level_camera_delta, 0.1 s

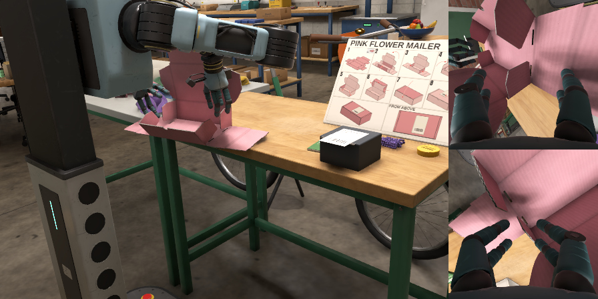R -44 362 1367, 4 96 27, -35 -24 91, 41, tips 19 -29 130, 19 28 130, -19 28 130, -19 -27 130. L -275 395 1578, 66 61 -43, -41 78 47, 112, tips 21 67 131, 19 -66 131, -19 -66 131, -19 67 129. Base. Camera 1282, -3 35 94, 100 7 0

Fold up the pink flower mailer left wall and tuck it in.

R502502504499498499471t500513497i500482495m500482495r500518495 L502511507500500499500t500526482i500501500m500500500r500526483 B500500500
